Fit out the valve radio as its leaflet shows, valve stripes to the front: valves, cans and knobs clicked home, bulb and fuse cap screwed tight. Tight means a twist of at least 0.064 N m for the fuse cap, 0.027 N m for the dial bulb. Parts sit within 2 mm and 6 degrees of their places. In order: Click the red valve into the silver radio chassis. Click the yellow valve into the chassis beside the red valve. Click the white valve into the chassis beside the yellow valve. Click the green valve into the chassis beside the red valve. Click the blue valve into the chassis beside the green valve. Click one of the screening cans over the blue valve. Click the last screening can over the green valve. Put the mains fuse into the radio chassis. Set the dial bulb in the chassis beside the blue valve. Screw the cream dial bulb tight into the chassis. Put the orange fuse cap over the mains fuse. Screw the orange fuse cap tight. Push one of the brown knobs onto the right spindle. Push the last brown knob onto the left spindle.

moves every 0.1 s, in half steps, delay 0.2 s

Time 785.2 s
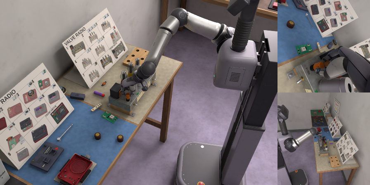C545 R490793535500600500401500514008t512525604i513552606m506537552r492536547e551712587

hold
hold
Rt501506498i501494498m500500501r500500501
Rt500496500i500504500m500500502
Rt498495500i501505500r500499502
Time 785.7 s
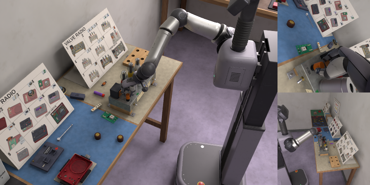C545 R490793535500600500401500514008t512524604i513553606m506537552r492536547e551712586

Rt494497500i506503500m500500502r500499502
Rt489502500i510498500m500500502r500499502
Rt488506500i511495500r500500502
Rt492507500i508493500m500500502
Rt500508500i501492499
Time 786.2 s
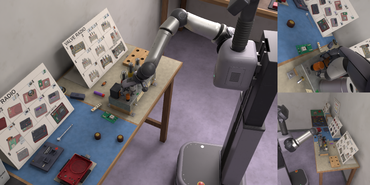C545 R490793535500600500401500514010t502523604i522554606m506537556r492535550e551712587

Rt507511499i495489497r500500501
Rt510512498i493487496
Rt511507499i495491497
Rm500500501
Ri495491497
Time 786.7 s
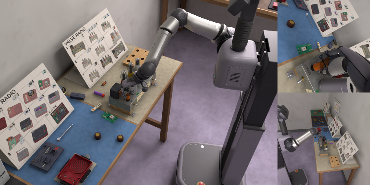C545 R490793535500600500401500514000t502530604i523548606m506537557r492535552e551712587

Rt510509498i494491496
Rt510510497
Rt510511496i495490495r500500501
Rt510512496
Ri498488496
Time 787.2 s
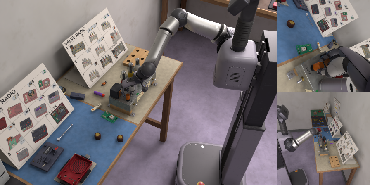C545 R490793535500600500401500514006t507526605i517551606m506537558r492535552e551712587

hold
Rt502499499i498501500
Rt501496500i498504500
Rt501495500i499504500
Rt497497500i503503500
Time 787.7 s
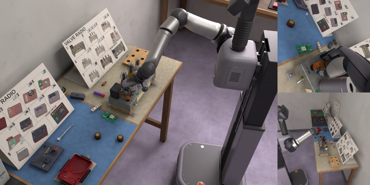C545 R490793535500600500401500514010t512523605i513554606m506537558r492535553e551712587

Rt491500500i509500500
Rt487505500i512496500
Rt488507500i511494500
Rt495508499i504492499
Rt504511499i497490498
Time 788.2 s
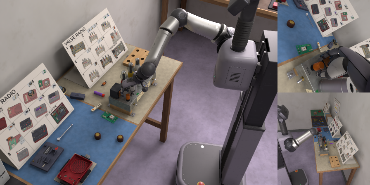C545 R490793535500600500401500514011t503522605i523554606m506537558r492535553e551712586

Rt510512498i493487496
Rt511507499i494491497
hold
Rt510507499
Rt510509498i496491496
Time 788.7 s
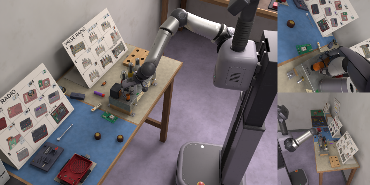C545 R490793535500600500401500514002t503528605i522549606m506537558r492535553e551712587

Rt510510497i495491496
Rt511510496
Rt510511496i495489496
Rt509512496
hold
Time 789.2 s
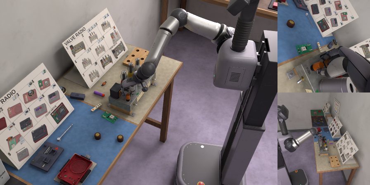C545 R490793535500600500401500514007t509525605i517552606m506537558r492535553e551712587

Rt502500500i498501500
Rt501497500i499503500
Rt501496500i499505500
R500500498t499497499i501503499
Rt493499499i506501499
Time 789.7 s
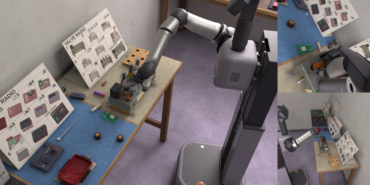C545 R490793535500600500401500514012t513522605i512555606m506537558r492535553e551712587

Rt488503500i511497500
Rt487506500i512494500
Rt492507500i507493500
Rt500509500i500491499
Rt508512499i495489497
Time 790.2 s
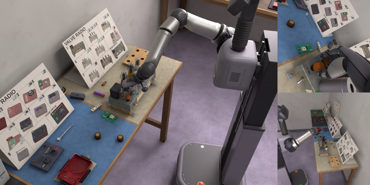C545 R490793535500600500401500514006t499525604i525551606m506537558r492535553e551712586

Rt510512498i493488496
Rt511507499i495492497
hold
Rt511508498i496491496
Rt510509497i495491496
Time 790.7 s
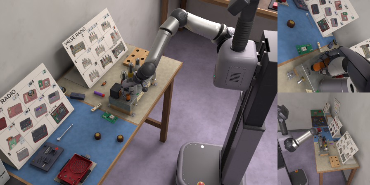C545 R490793535500600500401500514002t503528605i522548606m506537558r492535553e551712586

Rt511510497i495491496
Rt510511496i495490496
Rt510512496
R502498498
Rt507514496i500488496
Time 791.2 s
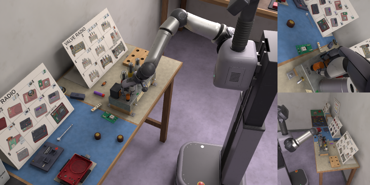C545 R490793535500600500401500514007t510524605i515551606m506537558r492535553e551712586

Rt502499500i498502500
Rt501496500i498505500
Ri499505500
Rt496498500i504503500
Rt490501500i509499500
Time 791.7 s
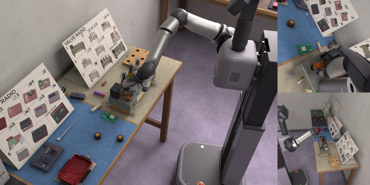C545 R490793534500600500401500514013t513521605i512556606m506537558r492535553e551712586

Rt486505500i512495500
Rt490507499i510493499
Rt497509499i503492499
Rt506511499i497490498
Rt510512499i493488497
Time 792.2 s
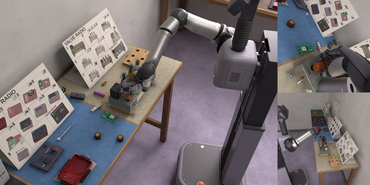C545 R490793534500600500401500514004t499527604i526550605m506537558r492535553e551712586

Rt511508499i494491497
hold
Rt511508498i496491496
Ri496491496
Rt510510497i495491496
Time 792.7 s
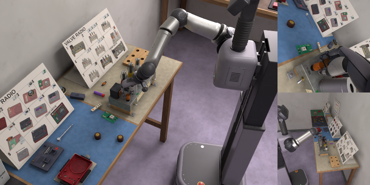C545 R490793535500600500401500514003t504527605i521549606m506537558r492535553e551712586

Rt510511497
Rt510512496i496489496
hold
Rt508513496
Rt503500500i498501500
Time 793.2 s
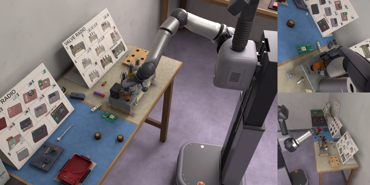C545 R490793535500600500401500514007t510525605i515552606m506537558r492535553e551712586

Rt502497500i498504500
Rt501496499i498505499
Rt498497499i501503499
Rt492499500i507501500
Rt487504500i511497500
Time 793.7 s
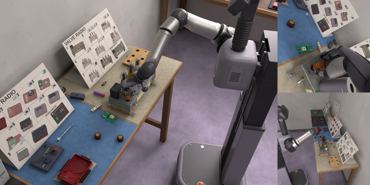C545 R490793534500600500401500514012t513521605i512556605m506537558r492535553e551712586

Rt488507500i512494500
Rt494508500i506493500
Rt502510500i499491499
Rt509512499i494488497
Rt510512498i494488496
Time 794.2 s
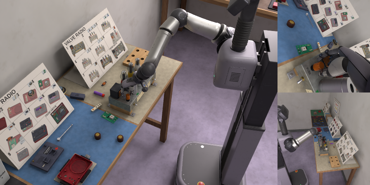C545 R490793535500600500401500514002t500528605i525549606m506537558r492535553e551712586

Rt511507499i495491497
hold
Rt511507498i495491496
Rt511509497i495491496
R502500498t511510496i495490495
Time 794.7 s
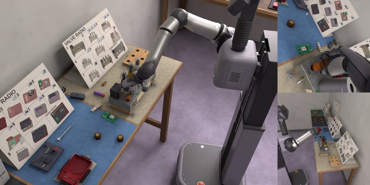C545 R490793535500600500401500514003t504527605i522549606m506537558r492535553e551712586

Ri495490496
Rt509513496i496489496
Rt508514496
hold
Rt502498500i499503500
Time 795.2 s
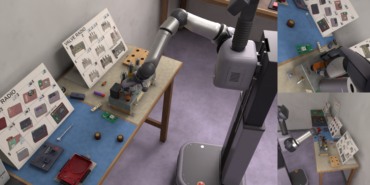C545 R490794535500600500401500514008t512524605i514552606m506537558r492535553e551712586

Rt501496500i499505500
Rt499496499
Rt494498499i505502499
Rt488502500i510498500
Rt487505500i513495500
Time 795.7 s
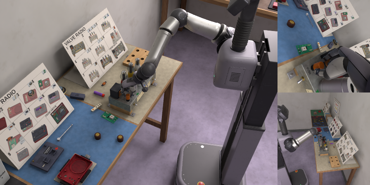C545 R490794534500600500401500514013t513521604i513556606m506537558r492535553e551712586

Rt491507500i509493500
Rt499509500i501492499
Rt507512499i495489497
Rt510513498i493487496
Rt511507499i495491497
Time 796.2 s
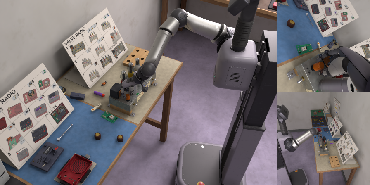C545 R490794535500600500401500514001t501529605i524548605m506537558r492535553e551712586

hold
Rt511507498i495492496
Rt511509498i495491496
Rt511510497i495491496
Rt510511496i495490496
